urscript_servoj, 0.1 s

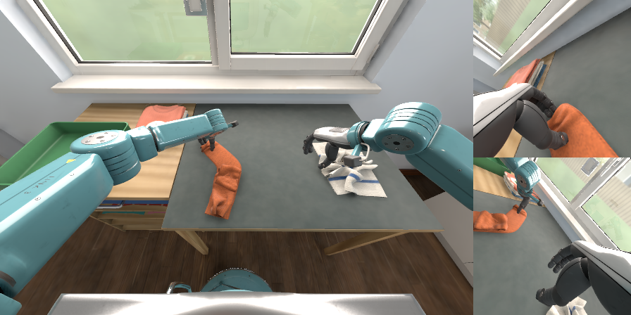R joints 46 59 -33 130 55 -78 31, 470 -239 913, 0 0 -100, 93 38 0, 46, tips 15 16 125, 21 77 125, 4 78 125. L joints 81 9 -90 57 37 -82 100, 652 130 776, 1 1 -100, -73 -68 -1, 42, tips 15 -15 124, 21 -73 126, 4 -72 126. Torso joints 244. Base. Head 0 52. Camera 170 0 1291, 62 0 -78, 0 -100 0
servoj([0.8085, 1.0330, -0.5840, 2.2602, 0.9624, -1.3673, 0.5413]) # right
rq_move(133) # right
set_thumb([0.015, 0.016, 0.125]) # right
set_index([0.021, 0.077, 0.125]) # right
set_middle([0.004, 0.078, 0.125]) # right
servoj([1.4123, 0.1517, -1.5767, 0.9953, 0.6506, -1.4226, 1.7513]) # left
rq_move(143) # left
set_thumb([0.015, -0.015, 0.124]) # left
set_index([0.021, -0.073, 0.126]) # left
set_middle([0.004, -0.072, 0.126]) # left
set_torso([0.244])
set_base([0.000, 0.000, 0.0000])
set_head([0.0003, 0.9003])

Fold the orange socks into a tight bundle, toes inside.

servoj([0.8093, 1.0323, -0.5842, 2.2595, 0.9625, -1.3678, 0.5409]) # right
rq_move(132) # right
set_thumb([0.015, 0.016, 0.124]) # right
set_index([0.021, 0.078, 0.126]) # right
servoj([1.4098, 0.1506, -1.5785, 1.0035, 0.6467, -1.4286, 1.7596]) # left
rq_move(170) # left
set_thumb([0.015, -0.020, 0.124]) # left
set_index([0.021, -0.067, 0.126]) # left
set_middle([0.004, -0.066, 0.126]) # left
set_head([0.0028, 0.9005])
